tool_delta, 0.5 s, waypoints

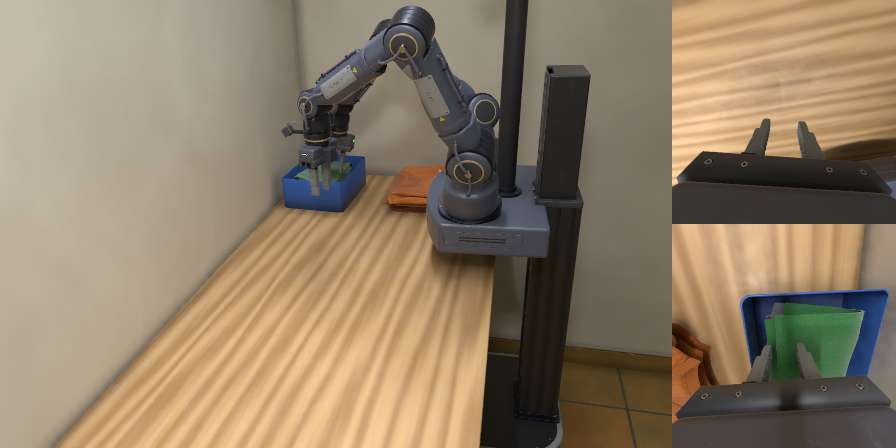R -41 675 1944, -14 99 5, -95 -15 28, 34. L -68 558 1453, 0 100 0, 55 0 84, 39. Base. Camera 809, -2 41 91, 100 5 0

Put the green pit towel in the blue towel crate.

R498495542489501500500 L500500500500500500500 B500500500
